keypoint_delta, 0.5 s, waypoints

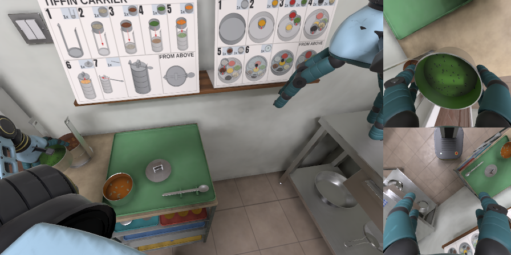R 212 181 211, 0 100 0, -85 0 52, 112, tips 19 -66 131, 19 66 131, -19 66 131, -19 -66 131. L -506 545 353, -1 97 25, -20 25 -95, 107, tips 19 60 131, 19 -63 131, -19 -64 131, -19 61 132. Base. Head 31 47. Camera 1487, 0 73 68, 100 0 0

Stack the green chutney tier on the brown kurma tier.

R501500500 L477498497500496515494504487t499480503i501526504m501527504r501470503 B500500500
